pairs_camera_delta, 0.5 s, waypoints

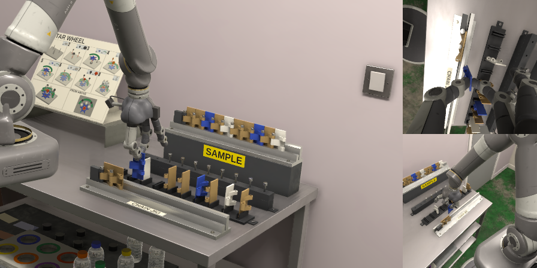R -179 51 1938, -3 90 42, 42 -38 83, 0, tips 0 -10 175, 30 95 176, 0 10 178, -30 99 176. Base. Camera 775, 8 -95 -29

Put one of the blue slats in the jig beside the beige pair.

position x=-13 y=+9 z=-23 rotation rx=-1.3 ry=+9.9 rz=+3.0 grip=+1 thumb thumb_x=+0 thumb_y=+22 thumb_z=-11 index index_x=+0 index_y=+0 index_z=+0 middle middle_x=+0 middle_y=-35 middle_z=-21 ring ring_x=+0 ring_y=+9 ring_z=-6
